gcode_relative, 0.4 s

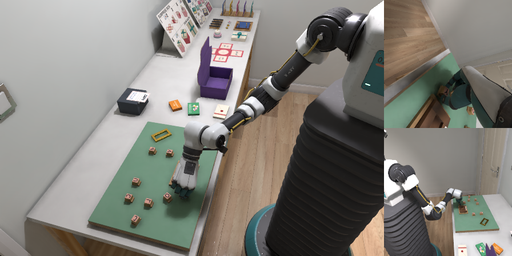R 459 -349 50, 22 -24 -94, 73 68 0, 10, tips 15 29 125, 15 63 126, 7 44 74, -10 40 66, -21 39 60. Base. Camera 778 71 847, -49 -54 -68, -72 70 -4

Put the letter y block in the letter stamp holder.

G91 G1 X-0.7 Y0.1 Z3.6 A0.0 B0.0 C0.0 S0.0
M100 (thumb) 0.8 9.2 -3.2
M100 (index) 2.2 -8.9 -3.4
M100 (middle) 0.0 0.0 -3.0
M100 (ring) 0.1 0.0 -3.1
M100 (little) -0.3 0.0 -3.1
